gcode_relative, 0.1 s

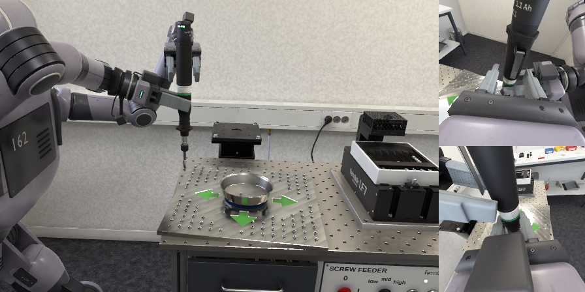R 479 110 290, 92 22 -32, 24 -97 2, 33. L 477 129 356, 15 -92 -36, -99 -15 -1, 52. Camera 580 -783 526, -1 93 -36, 100 2 3

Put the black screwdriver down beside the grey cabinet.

T1 G91 G1 X0.0 Y0.0 Z0.0 A0.0 B0.0 C0.0 S23.1
T2 G91 G1 X1.0 Y-4.3 Z-1.6
